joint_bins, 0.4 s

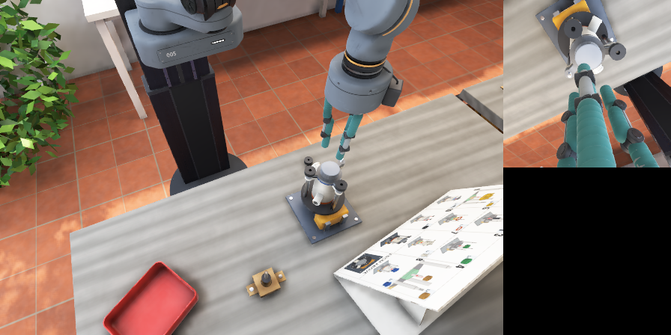R joints -35 15 37 88 -18 66 -13, 574 226 1073, -1 -1 -100, 26 -97 1, 33. Torso joints 885. Base. Camera 894 -88 1581, -55 20 -81, 39 92 -4

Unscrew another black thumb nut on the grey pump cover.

141 123 171 76 124 137 139 67 128 128 128 128
